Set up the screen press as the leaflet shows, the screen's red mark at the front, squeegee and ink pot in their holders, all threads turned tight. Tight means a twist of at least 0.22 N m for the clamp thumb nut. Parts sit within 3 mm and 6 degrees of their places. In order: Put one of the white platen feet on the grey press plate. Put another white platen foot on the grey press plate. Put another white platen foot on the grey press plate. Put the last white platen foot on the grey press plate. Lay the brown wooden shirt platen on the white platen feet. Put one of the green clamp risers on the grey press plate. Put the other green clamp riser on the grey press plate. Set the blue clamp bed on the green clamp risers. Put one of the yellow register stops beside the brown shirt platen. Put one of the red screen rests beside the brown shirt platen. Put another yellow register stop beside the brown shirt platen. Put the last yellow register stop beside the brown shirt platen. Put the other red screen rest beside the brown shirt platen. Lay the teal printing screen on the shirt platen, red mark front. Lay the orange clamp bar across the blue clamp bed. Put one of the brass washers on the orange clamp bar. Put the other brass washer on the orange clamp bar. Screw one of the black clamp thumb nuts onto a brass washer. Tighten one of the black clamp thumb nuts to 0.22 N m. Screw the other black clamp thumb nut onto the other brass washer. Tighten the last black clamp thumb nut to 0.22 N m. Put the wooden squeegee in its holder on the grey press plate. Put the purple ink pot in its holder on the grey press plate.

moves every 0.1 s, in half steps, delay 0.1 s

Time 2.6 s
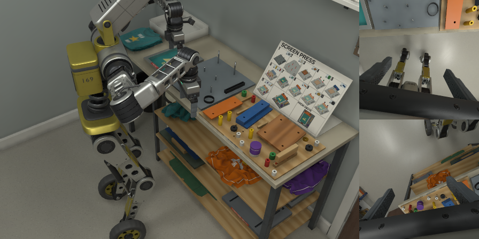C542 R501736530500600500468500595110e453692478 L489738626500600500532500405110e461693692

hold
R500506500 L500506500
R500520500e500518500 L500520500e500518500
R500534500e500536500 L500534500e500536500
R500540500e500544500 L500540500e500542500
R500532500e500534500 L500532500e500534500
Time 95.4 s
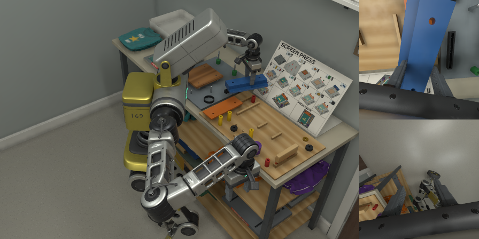C542 R540753440500600500413500451060e479724412 L578780636500600500477500597049e515731667

L472498606500556500500
L472498606500556500500
L471498604500556500500
L471496604502556500500
L471496604502556502500
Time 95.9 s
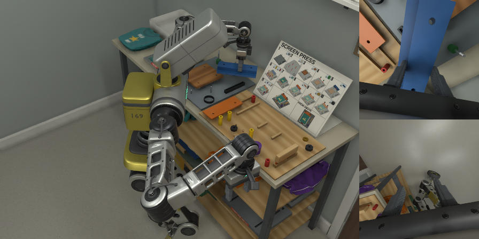C542 R540753440500600500413500451060e479724412 L571780665501600499529500596049e499726671

L471498604502558502500
L473498604500556500500
L474498600500554500500
L477498591500550500500
L480498568502538502500
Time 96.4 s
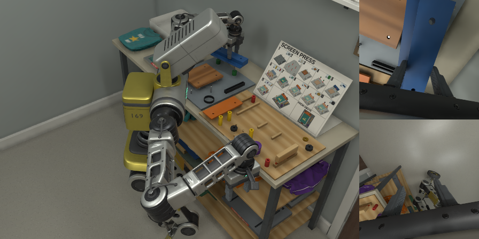C542 R540753440500600500413500451060e479724412 L564781692501600499572500569049e494724671

L487496544502524502500
L494496520502512500500
L499498506500504500500
L500498500
hold
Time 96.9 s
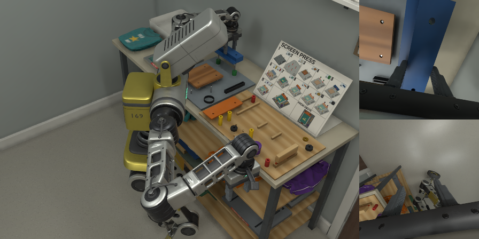C542 R540753440500600500413500451060e479724412 L561781701500600500582500557049e495724671

hold
hold
L500504498
L500512498502500502500
L498516500
L500514500
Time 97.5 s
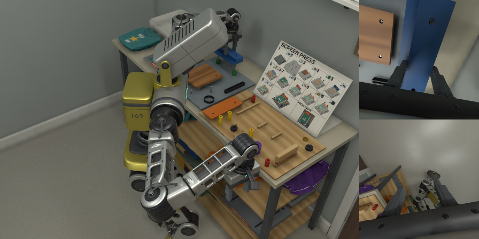C542 R540753440500600500413500451060e479724412 L561783700500600500582500557049e495724671

L500512500
L500510498
hold
hold
hold
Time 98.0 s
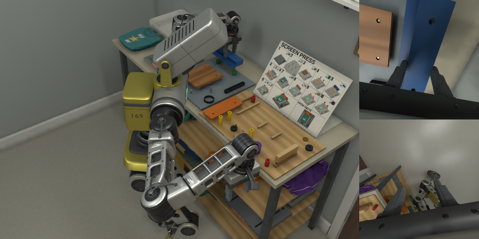C542 R540753440500600500413500451060e479724412 L561786700500600500582500557049e495725671

hold
hold
L498496500
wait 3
L500516500
L500534500
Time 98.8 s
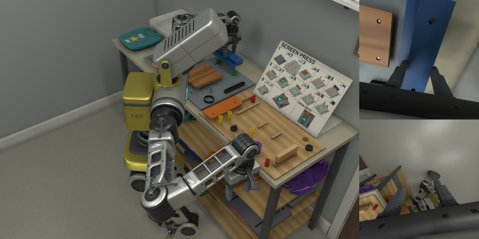C542 R540753440500600500413500451060e479724412 L561786700500600501582500557049e495725671

L500542500
L500540500
L498538500
L500530500
L500516498
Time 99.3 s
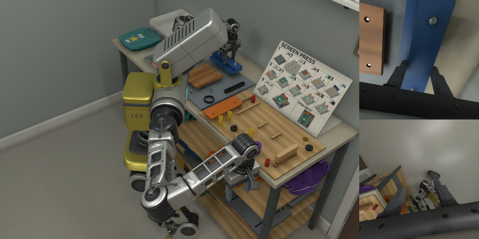C542 R540753440500600500413500451060e479724412 L561797701500600500582500557049e497726671

L500506498500500500510
L498500500500500500508
hold
L500500500
L500494500
L502468498
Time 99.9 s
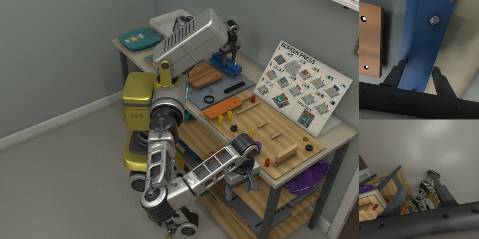C542 R540753440500600500413500451060e479724412 L561799701500600500582500557057e497726671

L500442490500504500500
L502430463500512500500
L506434435500520500475e476490503
L510456412500528500500e480496502
L511480397500534500500e488498503
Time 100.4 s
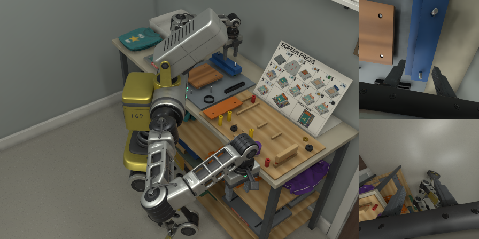C542 R540753440500600500413500451060e479724412 L562785693500600501586500551056e493724671

L511494391500534502500e498500500
L511498391498534502500
L511502389498536500500
L511502389498536500500
L511500391498534500500
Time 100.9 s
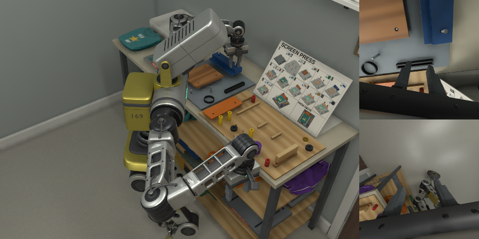C542 R540753440500600500413500451060e479724412 L564782665500600501598500521032e493724671

L511500391498534500500
L511500391498534500500
L511500391498534500500
L511502391500534500500
L511500391500534500500e571520480
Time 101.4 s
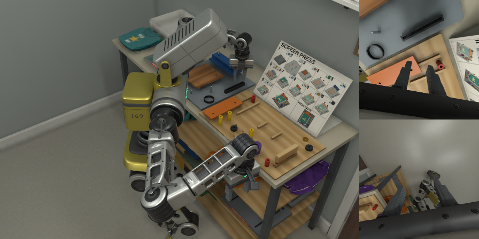C542 R540753440500600500413500451060e479724412 L567782635500600500599500489032e504728670

L511500391498536500500e576518473
L511500391498536500500e581518466
L511502391500534500500
L511500391500534500500
L511500391498534500500
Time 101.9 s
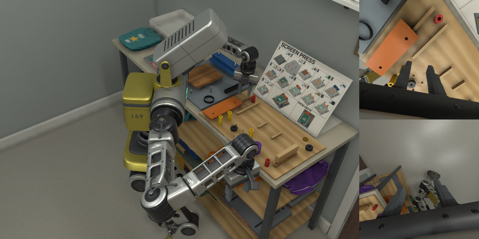C542 R540753440500600500413500451060e479725412 L570782606500600501591500458032e525734662

L511500391498534500500
L511502391500534500500
L512506393500534500500
L509520402500532498500
L507534417498526498500
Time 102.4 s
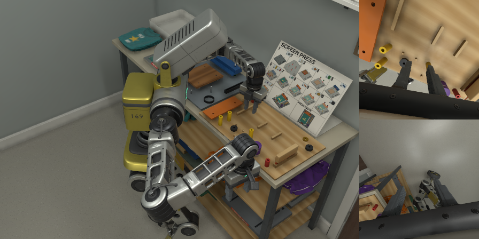C542 R540753440500600500413500451060e479724412 L573783577500600501573501431032e546739643

L503540448498516500500
L504536479500508500500
L501522496
hold
L500500500
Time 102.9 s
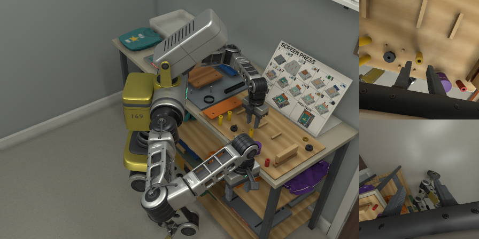C542 R540753440500600500413500451060e479724412 L574791565500600501562501422032e552743633

hold
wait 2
L500518500
L500538500
L500550502
L500548502498500500500
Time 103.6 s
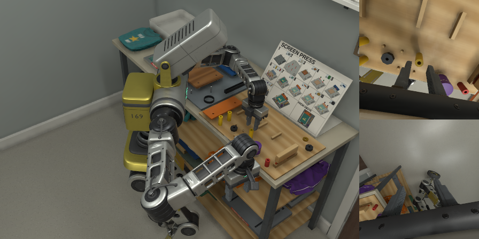C542 R540753440500600500413500451060e479724412 L574795565500600500563500422032e551745633

L502540502
L500530500
L500516500
hold
hold
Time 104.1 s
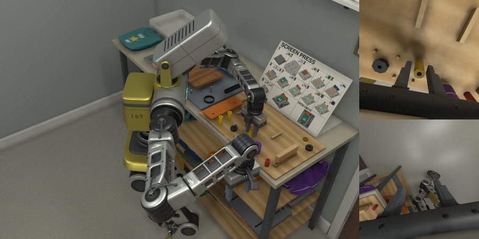C542 R540753440500600500413500451060e479724412 L574805565500600500563500422032e550749633

L500500500500500500480
hold
hold
hold
L500494500
L498468502500500500504
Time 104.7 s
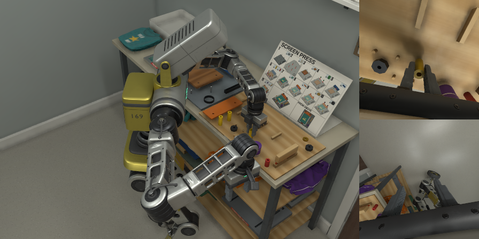C542 R540753440500600500413500451060e479724412 L574805565500600500563500422019e550749633

L497438507
L486424530500498500500
L475426555500496500500
L464450577500494500500
L454476592500494502500
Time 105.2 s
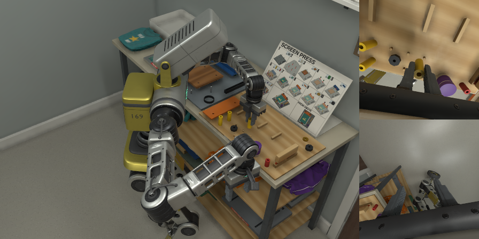C542 R540753440500600500413500451060e479724412 L571790571501600499564499423019e548742640

L452492600500494502500
L450498601502494502500
L450500601502494502500
L452500600500494500500
L452500600500494500500
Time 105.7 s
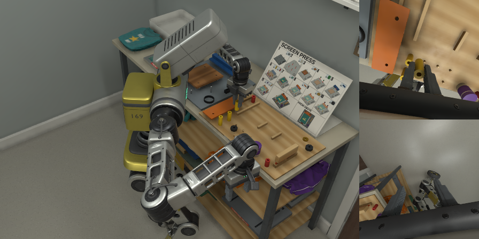C542 R540753440500600500413500451060e479724412 L559787597500600500568500427019e526736661

L452502600500494500500
L452502598500494502500
L452500600500494502500
L450500601500494500500
L452500600502494500500e384456492
